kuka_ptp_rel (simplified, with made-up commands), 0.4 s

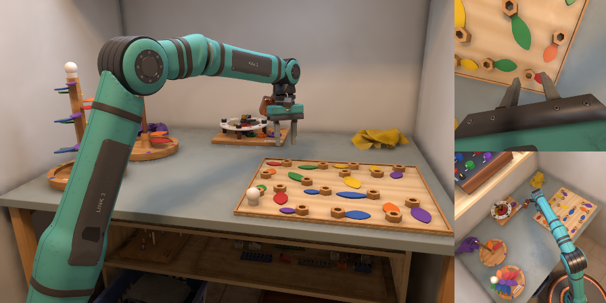R joints 32 22 80 -6 83 -54, 726 -436 96, -13 -4 -99, -39 92 2, 42. Base. Camera -456 -512 456, 93 22 -31, 21 -98 -4

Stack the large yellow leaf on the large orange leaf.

PTP_REL {A1 8.03, A2 2.96, A3 -3.14, A4 4.25, A5 -2.51, A6 -22.94}
